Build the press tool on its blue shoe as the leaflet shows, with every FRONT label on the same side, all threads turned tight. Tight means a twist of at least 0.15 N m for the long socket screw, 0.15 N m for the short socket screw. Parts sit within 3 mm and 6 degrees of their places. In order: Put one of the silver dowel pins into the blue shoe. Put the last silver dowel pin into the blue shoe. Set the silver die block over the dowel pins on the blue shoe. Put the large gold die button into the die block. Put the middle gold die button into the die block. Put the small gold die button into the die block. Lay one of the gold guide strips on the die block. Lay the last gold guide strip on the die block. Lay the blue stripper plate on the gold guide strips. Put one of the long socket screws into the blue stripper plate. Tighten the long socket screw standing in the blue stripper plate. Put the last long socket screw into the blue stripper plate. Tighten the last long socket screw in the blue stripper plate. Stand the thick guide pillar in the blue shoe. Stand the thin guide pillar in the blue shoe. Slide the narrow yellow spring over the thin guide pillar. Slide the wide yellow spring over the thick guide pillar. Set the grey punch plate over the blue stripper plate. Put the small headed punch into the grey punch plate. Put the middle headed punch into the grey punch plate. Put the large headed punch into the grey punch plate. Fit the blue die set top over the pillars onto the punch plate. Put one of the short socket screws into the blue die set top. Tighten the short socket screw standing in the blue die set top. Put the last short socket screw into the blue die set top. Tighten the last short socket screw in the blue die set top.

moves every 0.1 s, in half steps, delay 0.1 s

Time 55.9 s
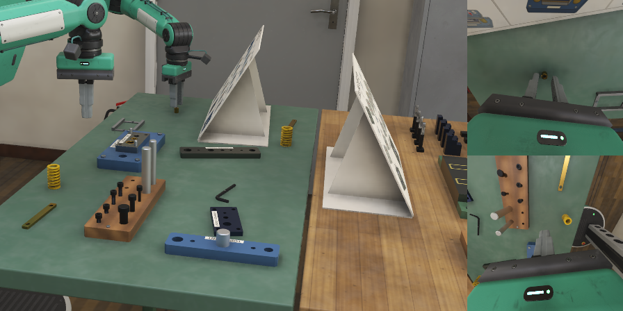C520 R432604583500600500401500489000e362561522 L465643746501600500462500407027e408570819

L498504500
hold
L498498502500500500473
hold
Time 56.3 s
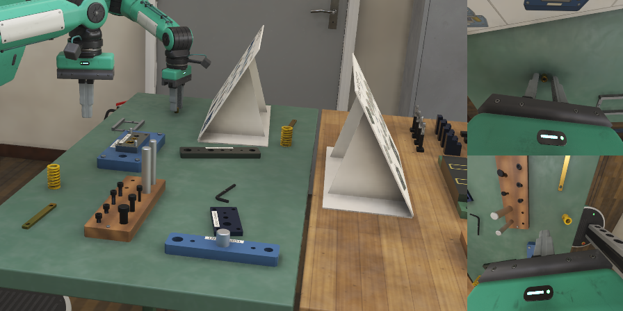C520 R432604583500600500401500489000e362561522 L465644746501600500462500407026e408570819

L498498500
hold
hold
hold
L498480500
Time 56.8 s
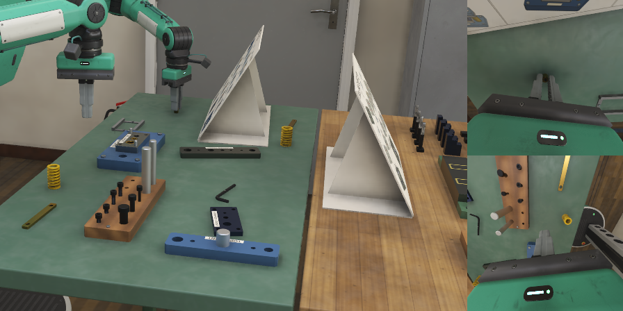C520 R432604583500600500401500489000e362561522 L465644747501600500462500407013e408570819

L498460494
L492444470
L487440442
L483454416
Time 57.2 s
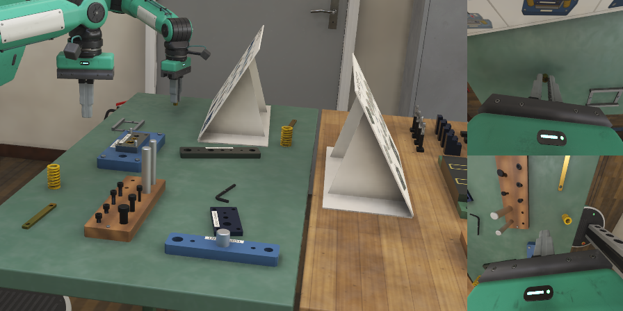C520 R432604583500600500401500489000e362561522 L464634740501600500462500407013e410567817

L479474400500502500500e559490445
L477486394e563492435
L477486392e563494429
L475486392e561498423
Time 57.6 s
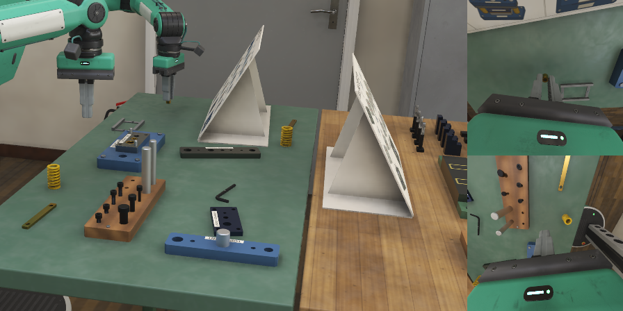C520 R432604583500600500401500489000e362560522 L460630718501600500462501408013e423566804

L477486392e559496417
L477486394500502500500e555494413
L477484394e551492409
L477484394
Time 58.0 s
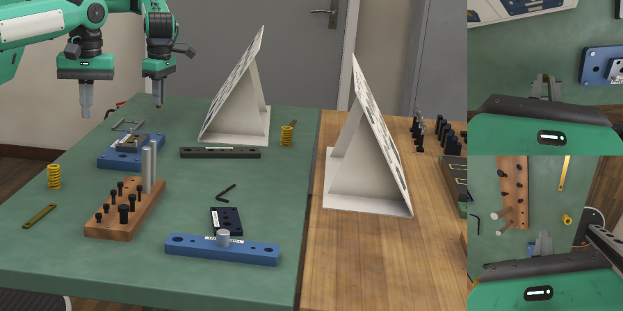C520 R432605583500600500401500489000e362561522 L455627695501600501461501408013e435564786

L477484394498502500500
L475486396
L477486396e529492400
L477488394
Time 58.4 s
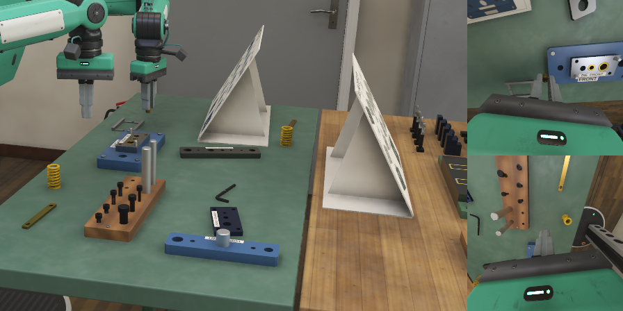C520 R432604583500600500401500489000e362561522 L450624672500600500460500408013e443563766

L479494400
L483516422
L489538448
L494542476
